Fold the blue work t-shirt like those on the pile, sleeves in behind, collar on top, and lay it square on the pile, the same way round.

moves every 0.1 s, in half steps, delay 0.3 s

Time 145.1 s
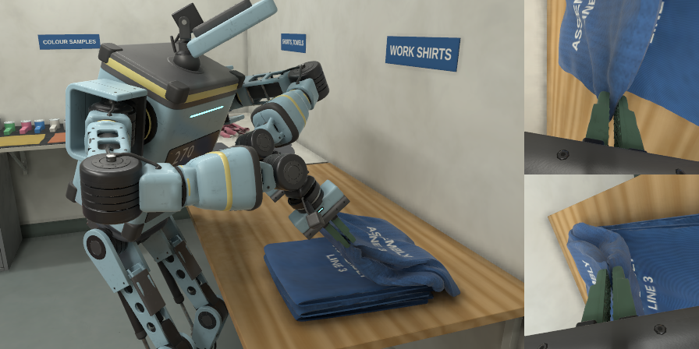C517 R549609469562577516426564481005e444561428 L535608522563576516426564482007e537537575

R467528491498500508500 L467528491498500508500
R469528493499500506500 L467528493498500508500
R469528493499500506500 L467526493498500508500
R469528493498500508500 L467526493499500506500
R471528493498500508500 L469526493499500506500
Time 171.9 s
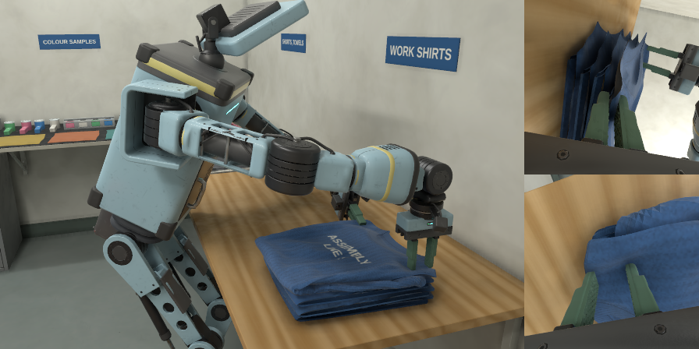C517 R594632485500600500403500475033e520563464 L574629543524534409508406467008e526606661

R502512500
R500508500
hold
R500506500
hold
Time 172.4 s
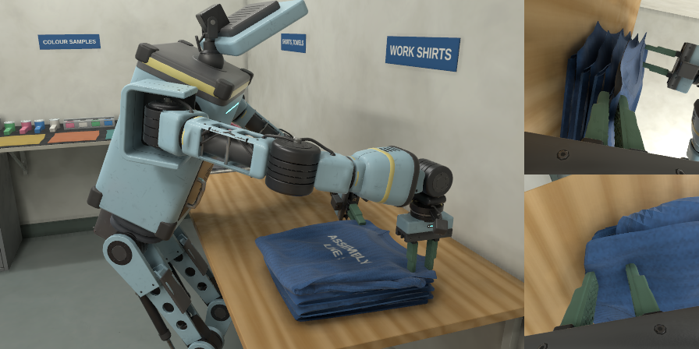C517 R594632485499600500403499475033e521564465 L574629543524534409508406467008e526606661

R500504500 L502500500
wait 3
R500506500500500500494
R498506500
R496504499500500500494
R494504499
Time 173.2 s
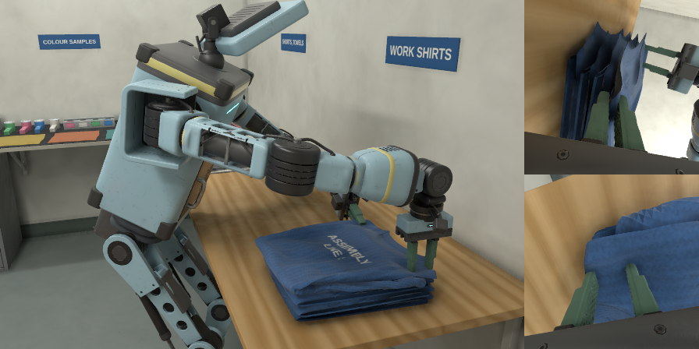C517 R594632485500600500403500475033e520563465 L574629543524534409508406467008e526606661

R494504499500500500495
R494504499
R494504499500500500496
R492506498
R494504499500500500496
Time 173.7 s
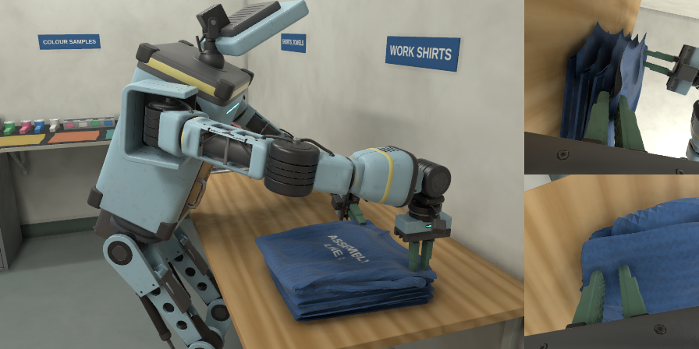C517 R592632485500600500403500475017e520563464 L574629543524534409508406467008e526606661

R492504498
R494504499500500500497
R494506499
hold
hold
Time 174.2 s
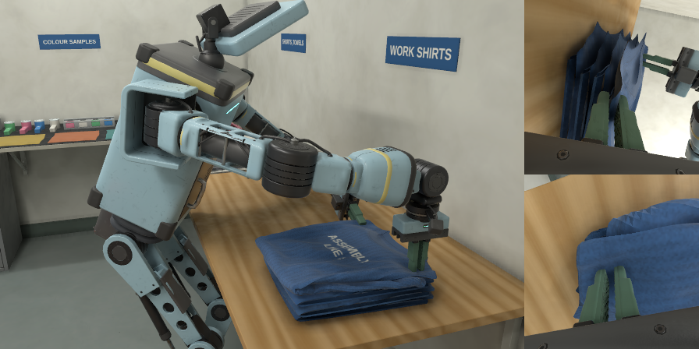C517 R591632484500600499403500475003e518563462 L574629543524534409508406467008e526606661

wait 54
R498492500502500500500
R496484499502500500510
R494476499
R490472500502500500521
R484476500
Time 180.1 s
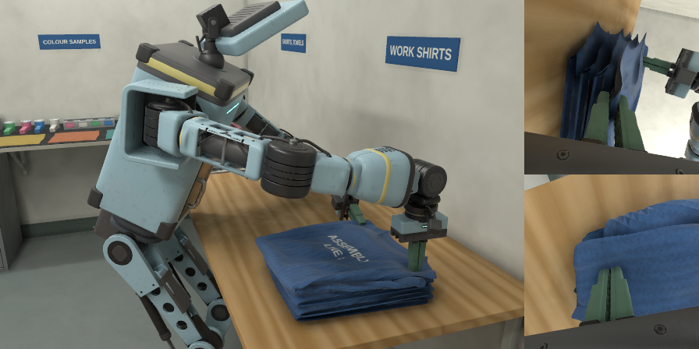C517 R590631484500600500403500475002e518563461 L574629543524534409508406467008e526606661

R478486499500500500511
R478496499
R480502498
R486512499
R492518498
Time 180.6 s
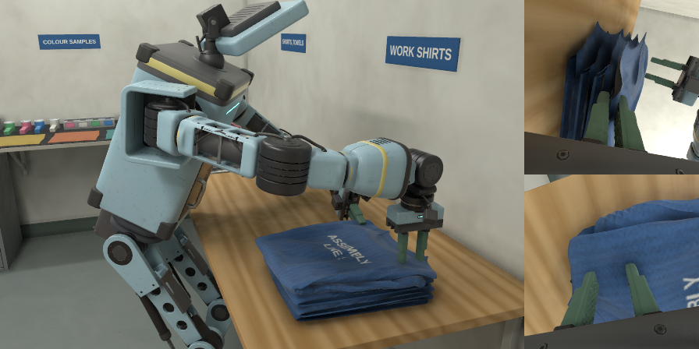C517 R586626484500600501403500475036e514560456 L574629543524534409508406467008e526606661

R498518500
R500514500
R500510500
hold
hold
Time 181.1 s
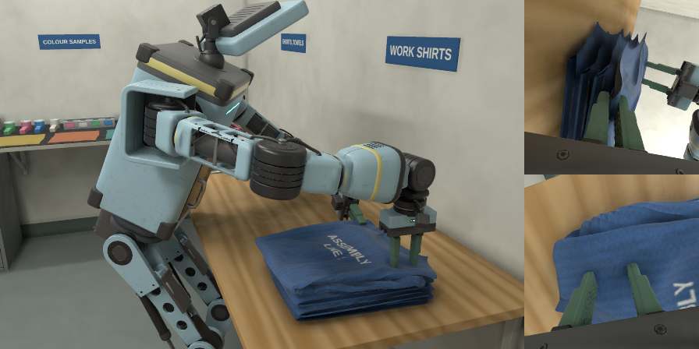C517 R584629484500600501403500475036e513562455 L574629543524534409508406467008e526606661

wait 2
R500502500
R500506500
R500508500
R500508500
R500506500
R500508500
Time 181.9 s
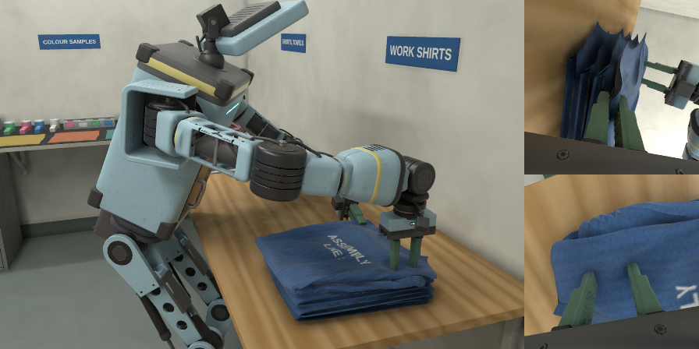C517 R584630484500600501403500475036e513563455 L574629543524534409508406467008e526606661

hold
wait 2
R500504500
hold
hold
R500506500500500498493
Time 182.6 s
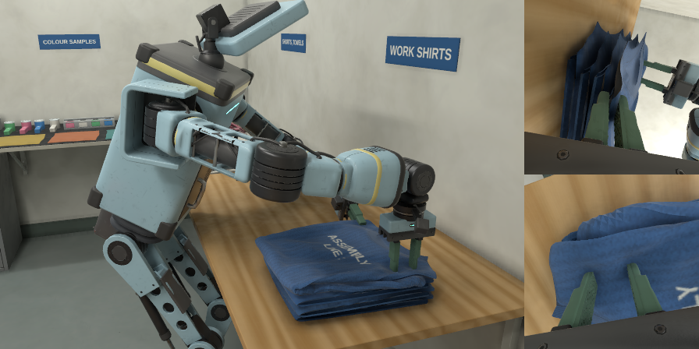C517 R584631484500600500403500475036e513563455 L574629543524534409508406467008e526606661

R496506499
R494506499500500500494
R494504499
R497504497500500500494
R495506497
R494506499500500500494
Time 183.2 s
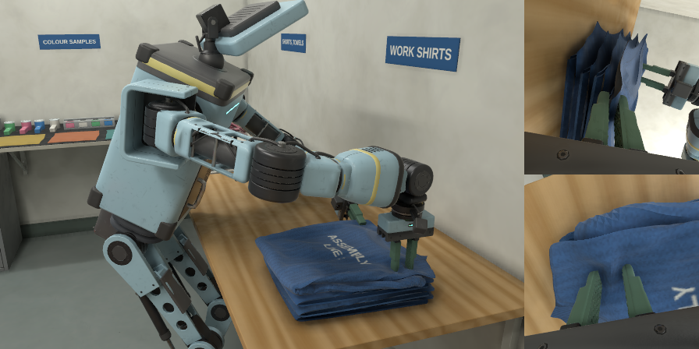C517 R583631484500600500403500475025e512563455 L574629543524534409508406467008e526606661

R493506496
R495506497502500500495
R493506496
R493506496500500500497
R495506497
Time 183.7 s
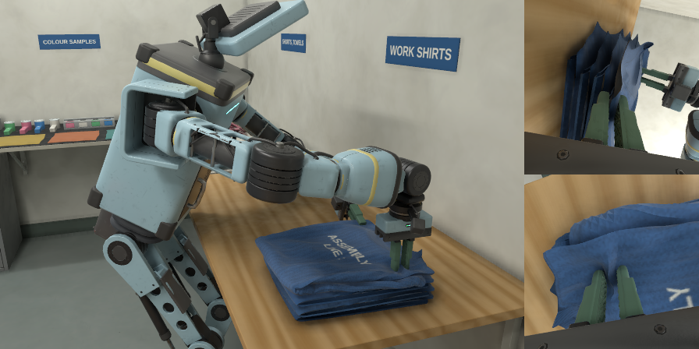C517 R581631483500600501403500475009e511563453 L574629543524534409508406467008e526606661

R497506497
hold
hold
hold
hold
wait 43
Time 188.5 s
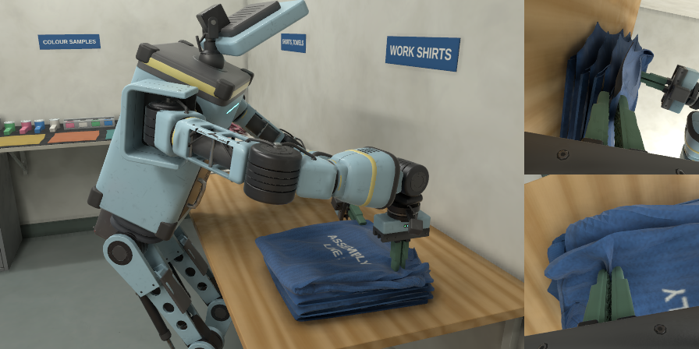C517 R581631483500600501403500475003e511563452 L574629543524534409508406467008e526606661

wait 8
R497500497 L500494500500500502500
R497492497498502502500 L500488500
R497484497498502500495 L500480500
R498476500 L500474500
R498470498500500500500 L498468498
R499468496 L499468496
R500470492 L502472492
R500474490 L504474491
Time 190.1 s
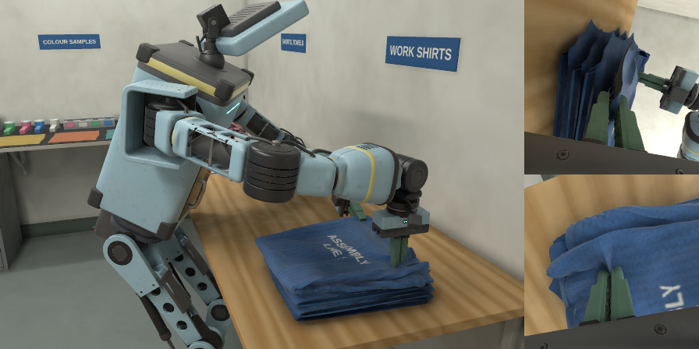C517 R580627483500600500403500476002e510560451 L574624543523534409509406467008e527605661

R501480486 L507478487
R503484484 L509484486
R505492485 L514492485
R505496485 L516496485
R505502485 L515504487
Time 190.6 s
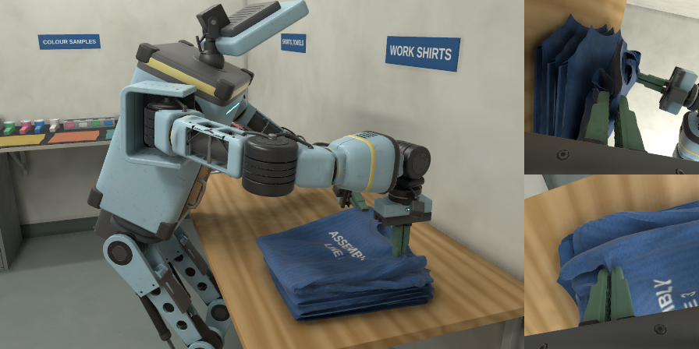C517 R580620480500600500403500475002e509558450 L575617540523534409509406467008e529604659

R507508485 L515508487
R507516489 L513514489
R506520493 L512518492
R503524497 L511522496
R502524498 L511522498
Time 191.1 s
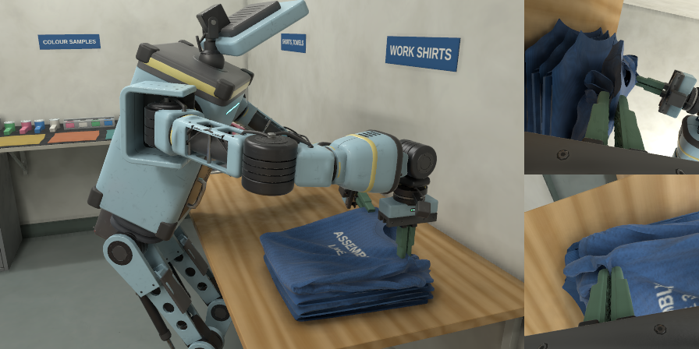C517 R582620476500600500403500476002e509558450 L579617536523534409509406467008e531603654

R502526500 L506522499
R502524502 L504522501
R502520502 L504520501
R500516502 L504516501
R500510502
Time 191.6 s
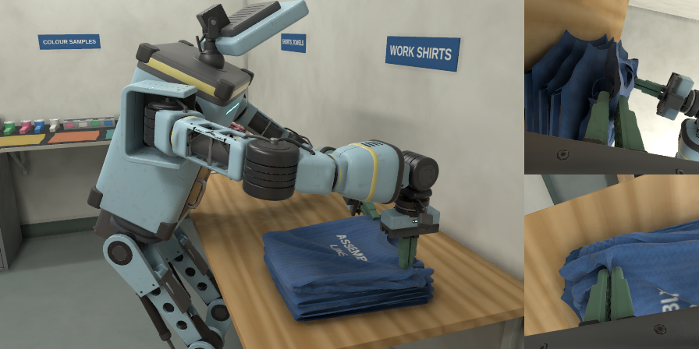C517 R582627475500600500403500475002e510561451 L581623535523534409509406467008e531604653

R500504500
L500500500
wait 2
R500502500
R500504500
R500508500
hold
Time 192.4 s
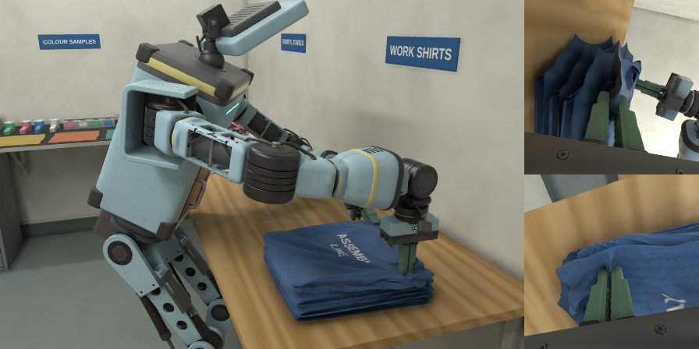C517 R582629476500600500403500475002e510562452 L582625536523534409509406467008e531604652

R502502500500500500510
R504500501
R508500502500500500508
R508500502
R508500502500500500505
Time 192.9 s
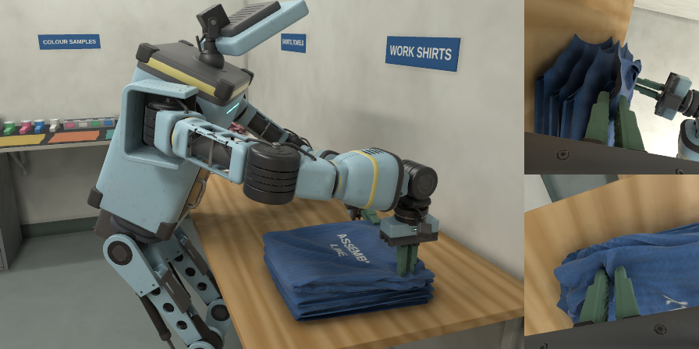C517 R583630476500600500403500475012e510563452 L582625536523534409509406467008e531604652

R508500502
R506502501500500500505
R506502501
R506502501500500500505
R506502501
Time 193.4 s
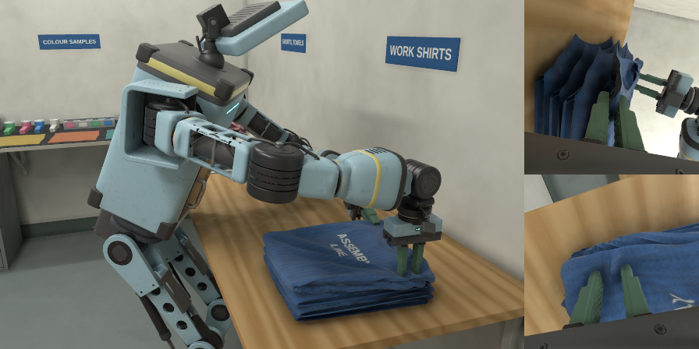C517 R585630476500600500403500476027e512563454 L582625536523534409509406467008e531604652

R506502501500500500505
R506502501
R506502501500500500506
R506502501
R506502501500500500505
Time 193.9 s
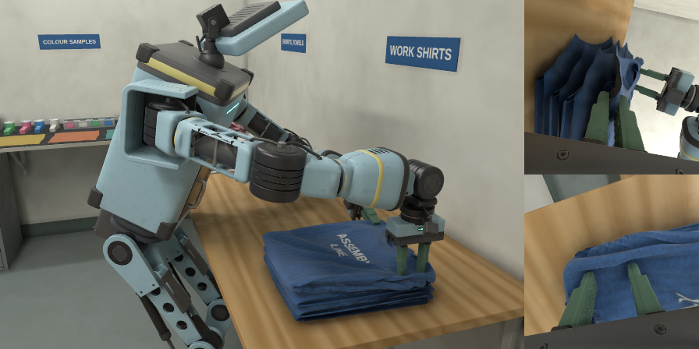C517 R586630477500600500403500476037e513563455 L582625536523534409509406467008e531604652

R506500501
R506502501
hold
hold
R502500500500500498497
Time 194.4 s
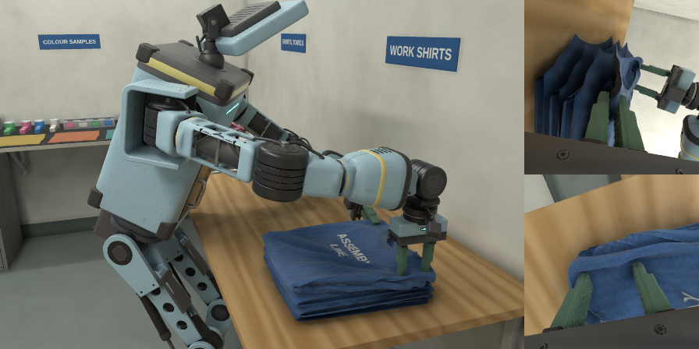C517 R587630477499600500403499476048e514563457 L582625536523534409509406467008e531604652

R502500500500500498496
R502500500500500500510
R500502500500500500503
R500502500
hold
hold
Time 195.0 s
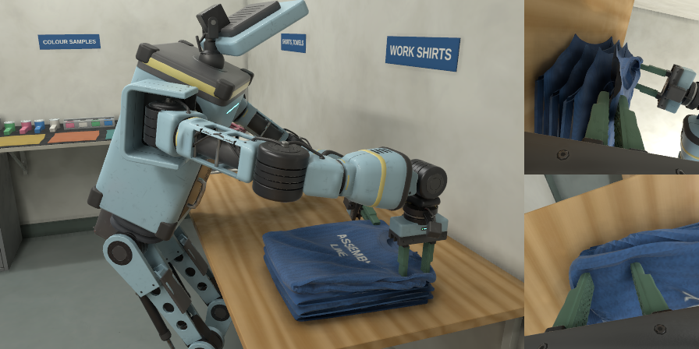C517 R588630477500600500403500475054e514563457 L582625536523534409509406467008e531604652

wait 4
R500498500500500500503
R502492500
R502482500500500500503
R502476502
R501470504500500500504
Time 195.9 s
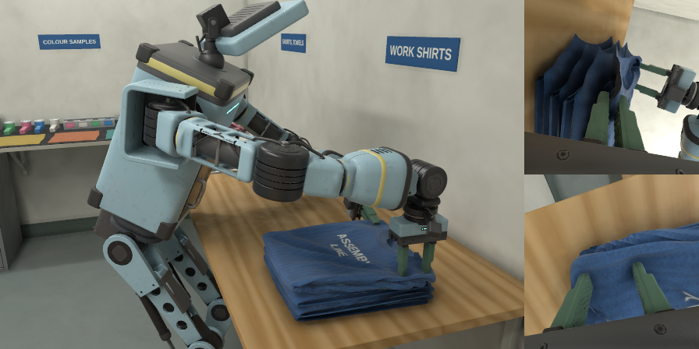C517 R588630477500600500403500476050e514563457 L582625536523534409509406467008e531604652

R500466508
R500464510500500500504
R497466514
R497466516500500500504
R496466518
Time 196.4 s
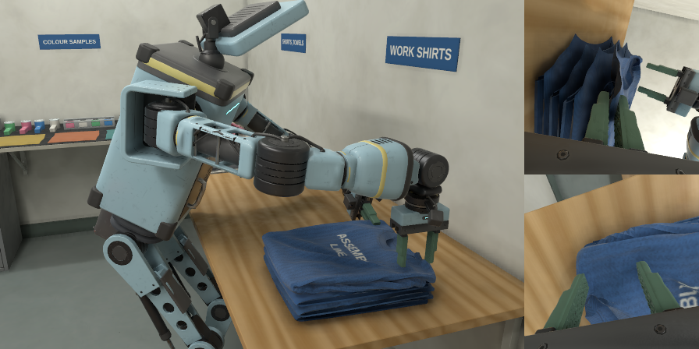C517 R588622479500600500403500475060e515559456 L582625536523534409509406467008e531604652

R494470519500500500503
R493474523
R493474521
R495478521
R496484518
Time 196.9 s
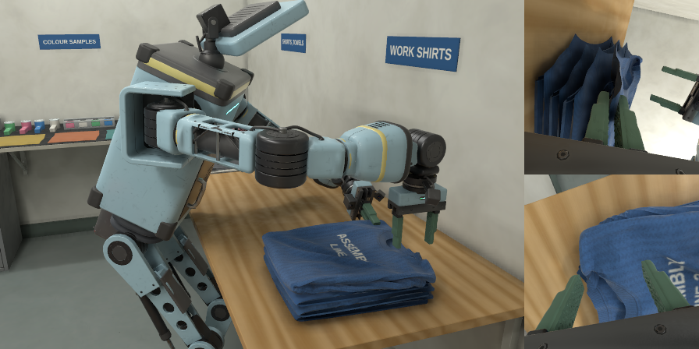C517 R587614483500600500403500475067e515556456 L582625536523534409509406467008e531604652

R497492512
R499496504500498500503
R500500500
hold
hold
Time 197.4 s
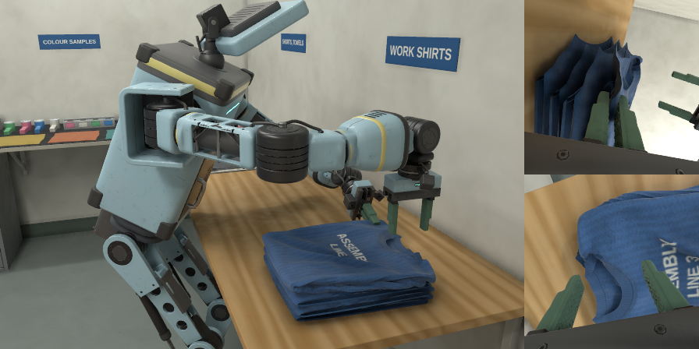C517 R586609487500600500403500475068e515554456 L582625536523534409509406467008e531604652

hold
L500500500500500500508
L500500498500500500516
hold
L501498496500500500504
hold
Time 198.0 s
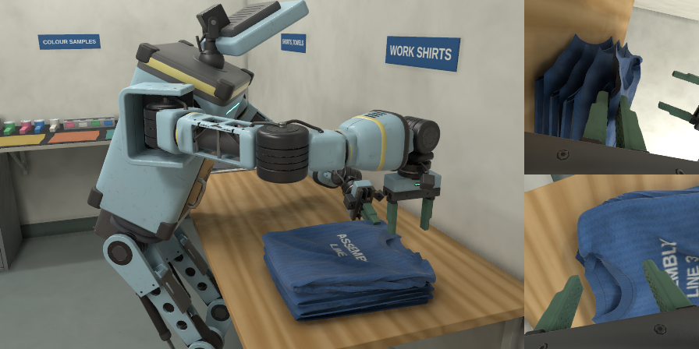C517 R586609487500600500403500475070e515554456 L582625536523534409509406467024e531604652

hold
L499500506
L497500516
L494500525
L493498531
